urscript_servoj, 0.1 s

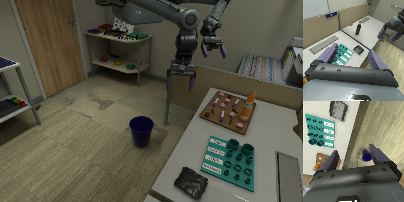R joints 100 18 -116 78 -69 14 5, 563 -134 1178, 0 0 -100, -58 -81 0, 94. L joints 87 71 -119 133 8 -33 -101, 495 171 1262, 78 -45 -43, -50 -87 0, 94. Torso joints 670. Base. Camera 1079 -657 1581, -67 49 -56, 56 83 4
servoj([1.7388, 0.3201, -2.0320, 1.3554, -1.2021, 0.2440, 0.0931]) # right
rq_move(0) # right
servoj([1.5180, 1.2442, -2.0833, 2.3273, 0.1315, -0.5798, -1.7626]) # left
rq_move(0) # left
set_torso([0.670])
set_base([0.000, 0.000, 0.0000])

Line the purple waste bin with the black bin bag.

servoj([1.7396, 0.3206, -2.0324, 1.3542, -1.2019, 0.2448, 0.0914]) # right
servoj([1.5181, 1.2417, -2.0826, 2.3261, 0.1314, -0.5812, -1.7610]) # left
set_base([0.015, -0.035, 0.0549])
